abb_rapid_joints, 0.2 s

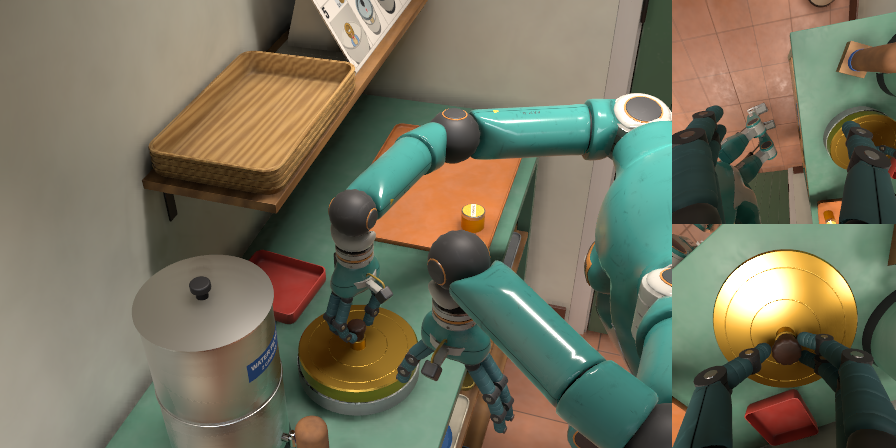R joints 123 20 -72 61 -90 94 -162, 550 100 108, 0 0 -100, 64 77 1, 29, tips 0 -23 145, 12 23 147, -12 23 147. L joints 122 108 -68 124 -65 100 24, 384 338 227, 0 0 -100, 92 -40 0, 126, tips 0 75 145, 12 -74 147, -12 -74 147. Torso joints 344. Camera 372 1082 1087, 16 -78 -61, -99 -16 -6
T_ROB_R: MoveAbsJ [123.0,19.6,-72.1,61.3,-89.5,93.6,-161.8], vmax, fine, tool0;
T_ROB_R: g_MoveTo 28.9;
T_ROB_R: Set_thumb [0.0,-23.0,145.4];
T_ROB_R: Set_index [11.5,22.6,146.6];
T_ROB_R: Set_middle [-11.5,23.3,146.8];
T_ROB_L: MoveAbsJ [121.7,107.6,-68.0,124.2,-64.6,99.5,23.9], vmax, fine, tool0;
T_ROB_L: g_MoveTo 126.1;
T_ROB_L: Set_thumb [0.0,75.1,145.4];
T_ROB_L: Set_index [11.5,-74.0,146.6];
T_ROB_L: Set_middle [-11.5,-74.0,146.6];
Set_torso [344.4];

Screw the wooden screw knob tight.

T_ROB_R: MoveAbsJ [123.0,19.6,-72.1,61.4,-89.5,93.6,-156.7], vmax, fine, tool0;
T_ROB_R: g_MoveTo 8.1;
T_ROB_R: Set_thumb [0.0,-2.1,136.4];
T_ROB_R: Set_index [11.5,6.6,140.6];
T_ROB_R: Set_middle [-11.5,6.3,140.8];
